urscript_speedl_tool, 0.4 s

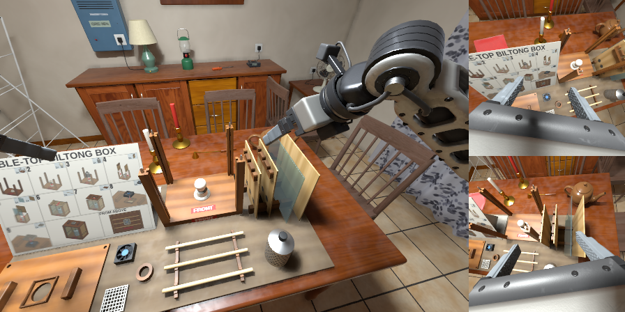R 124 214 330, -28 79 55, 89 0 46, 110. L -383 204 254, 13 82 56, 98 0 -22, 90. Base. Camera 610, 0 65 76, 100 0 0

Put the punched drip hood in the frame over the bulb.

speedl(in_tool([0.000, -0.001, 0.001, 0.00, 0.00, 0.00]), a=5) # right
rq_move(0) # right
speedl(in_tool([-0.001, -0.002, -0.001, 0.00, 0.00, 0.00]), a=5) # left
rq_move(47) # left
set_base([0.001, 0.000, 0.217])
